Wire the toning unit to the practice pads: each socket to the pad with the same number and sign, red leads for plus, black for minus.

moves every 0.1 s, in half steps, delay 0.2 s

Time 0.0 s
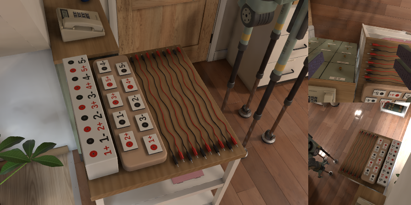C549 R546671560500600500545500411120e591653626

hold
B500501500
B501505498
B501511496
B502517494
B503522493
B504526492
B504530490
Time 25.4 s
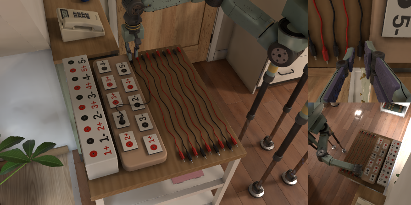C549 R486719512497600505405499468017e572659540

hold
hold
hold
R500532500
R500558500
R500562500
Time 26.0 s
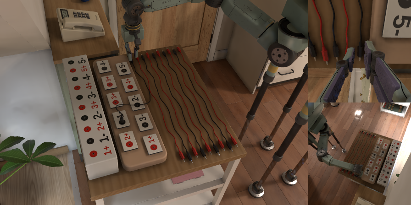C549 R486720512498600505405499468017e572659540

R500562500
hold
hold
R500548500
R500536500507500490500
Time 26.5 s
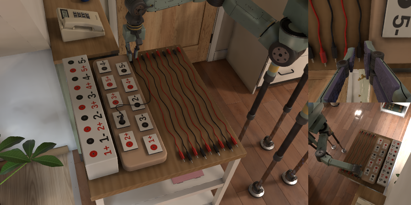C549 R486721512493600502405494468016e573660542

R501522498
R501512498
R501510498
hold
hold
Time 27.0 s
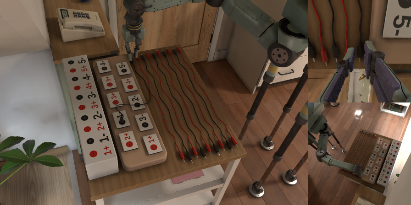C549 R486720512496600504405497468017e573659541

R503500495502500496494
R504492487
R508486470498500499500
R513486460496500498500
R511498468
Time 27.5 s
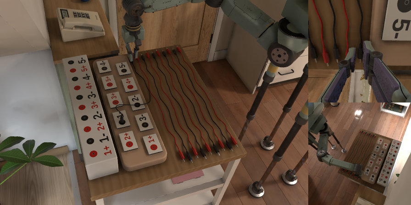C549 R486719510498600504405499468011e572659540

R505506480
R502508492
hold
hold
hold
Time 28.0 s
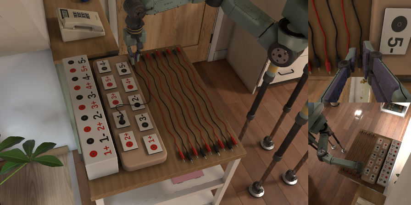C549 R488719504499600503405500468011e572658539

R502502501
R502506501498500499500
R501510503
R499512502
R500514500
R500514500
R500512500
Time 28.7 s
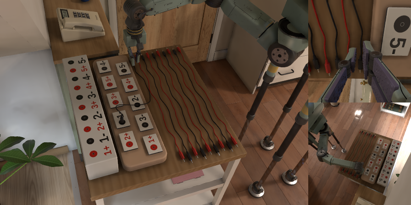C549 R488721504499600502405500468011e572659539

R500512500
R500512500
R500512500
R500512500
R500512500
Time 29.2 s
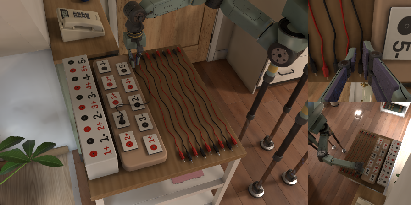C549 R488724504499600502405500468011e572660540

R500512500
R500512500
R500512500
R500514500
hold
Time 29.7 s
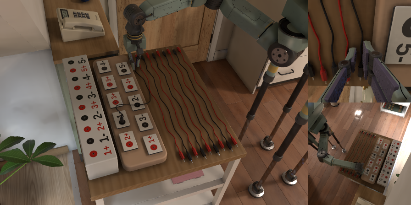C549 R488727504499600502405500468011e571662540

R500500500
hold
hold
hold
hold
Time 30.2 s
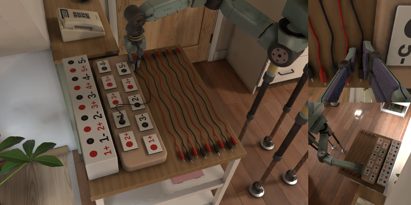C549 R489728504499600502405500468011e571662540

hold
R498500499500500500489
hold
hold
hold
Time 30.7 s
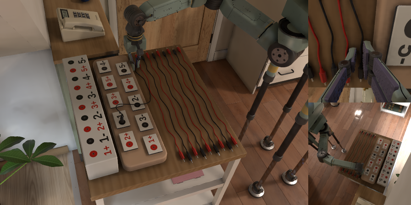C549 R488728504499600502405500468010e571662540

hold
hold
hold
hold
hold
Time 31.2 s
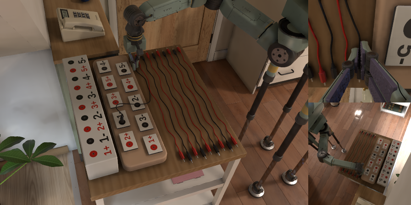C549 R488728504499600502405500468002e571662540

hold
hold
R504500500
R507496499
R511494492
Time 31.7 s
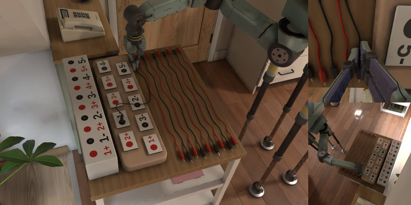C549 R488728504499600502405500468002e571662540

R512494484
R510498478
R506500478
R503500484
R503500490
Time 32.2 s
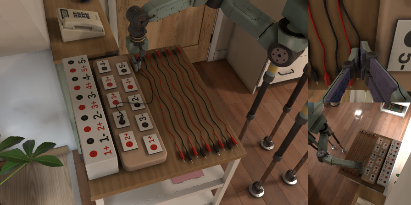C549 R491727501499600502405500468002e572661541

hold
R501500498
hold
hold
hold
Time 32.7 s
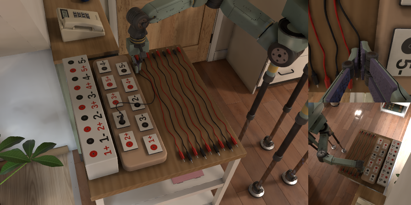C549 R491727499499600502405500468002e572661540

hold
R500500500500500500514
hold
hold
hold
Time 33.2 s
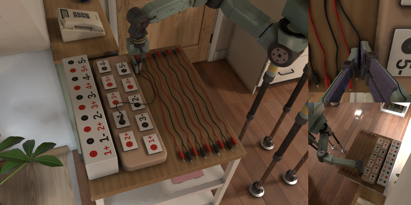C549 R492727499499600502405500468004e572661540

hold
hold
R499494502
R498482504
R495470511
